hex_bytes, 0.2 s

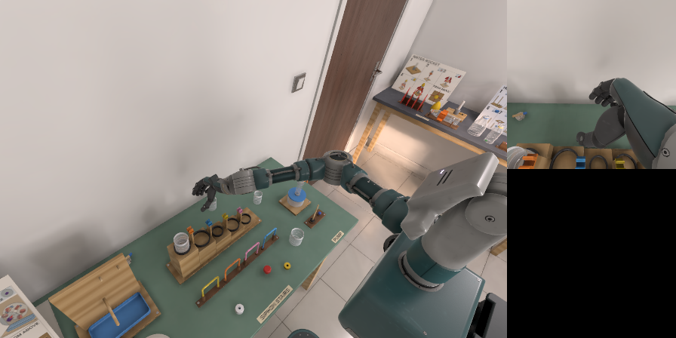R -135 780 626, -51 82 -26, -46 -1 89, 66, tips 15 6 124, 21 88 125, 4 87 125, -12 88 122, -27 90 109. Base. Camera 1005, 6 69 72, 100 -8 0

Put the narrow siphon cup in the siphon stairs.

64895984A74F8019104FF800800800800800800800800800800800800800800800800800800
